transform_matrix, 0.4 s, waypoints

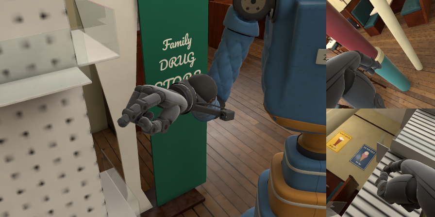R 564 -444 1085, 79 -40 -47, 42 -21 88, 0, tips 35 77 95, 30 110 120, 6 40 65, -13 37 59. L 497 -39 1321, 0 0 -100, -100 0 0, 96, tips 17 13 122, 29 -106 123, 6 -107 125, -18 -107 121. Camera 967 -289 1373, -85 -22 -48, -22 97 -6
right matrix: 0.454 0.417 0.787 0.564 0.891 -0.213 -0.400 -0.444 0.001 0.883 -0.469 1.085; gripper: 0.000; thumb: 0.035 0.077 0.095; index: 0.030 0.110 0.120; middle: 0.006 0.040 0.065; ring: -0.013 0.037 0.059
left matrix: 0.001 -1.000 -0.003 0.497 -1.000 -0.001 0.002 -0.039 -0.002 0.003 -1.000 1.321; gripper: 0.096; thumb: 0.017 0.013 0.122; index: 0.029 -0.106 0.123; middle: 0.006 -0.107 0.125; ring: -0.018 -0.107 0.121

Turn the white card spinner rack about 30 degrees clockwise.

right matrix: 0.454 0.418 0.787 0.513 0.891 -0.214 -0.401 -0.405 0.001 0.883 -0.469 1.085; middle: 0.006 0.041 0.065; ring: -0.013 0.037 0.060
left matrix: 0.001 -1.000 -0.002 0.497 -1.000 -0.001 0.001 -0.039 -0.001 0.002 -1.000 1.321
